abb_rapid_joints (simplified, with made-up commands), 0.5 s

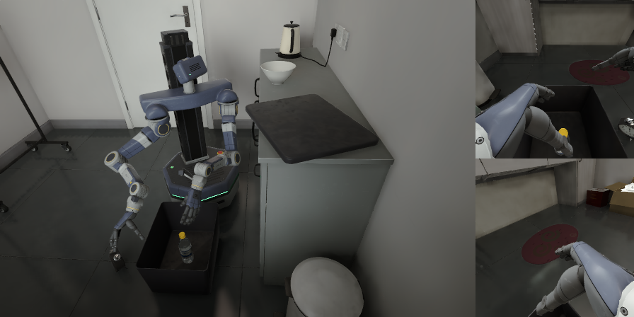R joints 77 65 -92 88 13 -61 131, 578 -501 397, 71 4 -70, 6 -100 -1, 96, tips 15 -12 123, 21 106 124, 4 106 125, -13 107 122, -28 104 102. L joints -26 41 -26 71 16 -59 53, 501 -240 384, -12 -57 -81, -98 21 0, 96, tips 15 13 123, 21 -105 124, 4 -107 126, -13 -107 121, -27 -102 103. Torso joints 46. Camera 1431 -327 1353, -74 32 -59, 42 91 -4
T_ROB_R: MoveAbsJ [76.6,64.6,-91.6,88.1,13.3,-60.8,130.5], v10, fine, tool0;
T_ROB_R: g_MoveTo 96.0;
T_ROB_R: Set_thumb [15.0,-12.1,123.0];
T_ROB_R: Set_index [21.1,106.0,124.1];
T_ROB_R: Set_middle [3.9,106.2,125.3];
T_ROB_R: Set_ring [-12.5,106.7,121.6];
T_ROB_R: Set_little [-28.1,104.4,102.2];
T_ROB_L: MoveAbsJ [-25.8,41.3,-26.1,71.5,15.8,-59.0,52.6], v10, fine, tool0;
T_ROB_L: g_MoveTo 96.0;
T_ROB_L: Set_thumb [15.0,12.5,122.6];
T_ROB_L: Set_index [21.0,-105.4,124.3];
T_ROB_L: Set_middle [4.0,-106.6,125.6];
T_ROB_L: Set_ring [-12.8,-106.6,121.3];
T_ROB_L: Set_little [-27.5,-102.3,103.3];
Set_torso [45.6];

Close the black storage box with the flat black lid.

T_ROB_R: MoveAbsJ [76.6,64.4,-91.6,88.2,13.1,-60.9,130.5], v150, fine, tool0;
T_ROB_R: Set_thumb [14.9,-12.0,123.1];
T_ROB_R: Set_index [21.1,105.6,124.3];
T_ROB_R: Set_middle [3.9,106.4,125.3];
T_ROB_L: MoveAbsJ [-25.8,41.3,-26.3,71.4,15.8,-58.9,52.6], v150, fine, tool0;
T_ROB_L: Set_thumb [15.0,12.7,123.5];
T_ROB_L: Set_index [20.9,-105.6,124.6];
T_ROB_L: Set_middle [4.1,-106.7,125.6];
T_ROB_L: Set_ring [-12.0,-106.1,121.2];
T_ROB_L: Set_little [-27.9,-104.1,102.0];
Set_torso [97.9];
